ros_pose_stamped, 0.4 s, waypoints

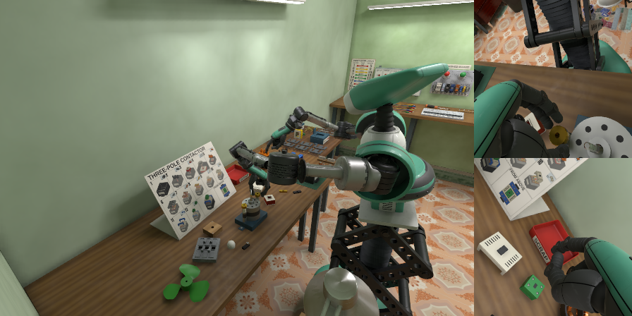R 493 -168 999, 0 -1 -100, 94 34 0, 0, tips 33 78 94, 29 110 121, 5 40 64, -10 37 58, -22 37 55. L 486 130 918, 4 17 -98, 85 52 13, 26, tips 15 -26 124, 24 -67 126, 6 -68 125, -10 -40 66, -21 -39 59. Base. Camera 112 1028 1578, 42 -79 -44, -89 -45 -4
right_pose: {position: {x: 0.4927, y: -0.1679, z: 0.9986}, orientation: {x: 0.574, y: 0.819, z: -0.004, w: 0.003}}
right_gripper: {position: 0.0000}
right_thumb: {thumb_x: 0.0332, thumb_y: 0.0782, thumb_z: 0.0943}
right_index: {index_x: 0.0292, index_y: 0.1101, index_z: 0.1214}
right_middle: {middle_x: 0.0054, middle_y: 0.0400, middle_z: 0.0641}
right_ring: {ring_x: -0.0098, ring_y: 0.0374, ring_z: 0.0583}
right_little: {little_x: -0.0221, little_y: 0.0372, little_z: 0.0546}
left_pose: {position: {x: 0.4857, y: 0.1305, z: 0.9176}, orientation: {x: -0.483, y: -0.871, z: -0.086, w: 0.022}}
left_gripper: {position: 0.0265}
left_thumb: {thumb_x: 0.0151, thumb_y: -0.0260, thumb_z: 0.1240}
left_index: {index_x: 0.0236, index_y: -0.0674, index_z: 0.1257}
left_middle: {middle_x: 0.0064, middle_y: -0.0677, middle_z: 0.1251}
left_ring: {ring_x: -0.0098, ring_y: -0.0402, ring_z: 0.0661}
left_little: {little_x: -0.0211, little_y: -0.0391, little_z: 0.0592}
base: {forward: 0.0000, left: 0.0000, turn_left: 0.000}

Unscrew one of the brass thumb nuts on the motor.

right_pose: {position: {x: 0.4924, y: -0.1677, z: 0.9992}, orientation: {x: 0.573, y: 0.819, z: -0.004, w: 0.003}}
right_thumb: {thumb_x: 0.0331, thumb_y: 0.0783, thumb_z: 0.0941}
right_index: {index_x: 0.0292, index_y: 0.1103, index_z: 0.1213}
right_middle: {middle_x: 0.0053, middle_y: 0.0400, middle_z: 0.0643}
right_ring: {ring_x: -0.0098, ring_y: 0.0372, ring_z: 0.0582}
right_little: {little_x: -0.0220, little_y: 0.0372, little_z: 0.0545}
left_pose: {position: {x: 0.4854, y: 0.1310, z: 0.9172}, orientation: {x: -0.711, y: -0.697, z: -0.080, w: 0.050}}
left_gripper: {position: 0.0260}
left_thumb: {thumb_x: 0.0157, thumb_y: -0.0259, thumb_z: 0.1240}
left_index: {index_x: 0.0236, index_y: -0.0675, index_z: 0.1252}
left_middle: {middle_x: 0.0064, middle_y: -0.0679, middle_z: 0.1251}
left_little: {little_x: -0.0212, little_y: -0.0391, little_z: 0.0588}
base: {forward: 0.0000, left: -0.0001, turn_left: 0.000}
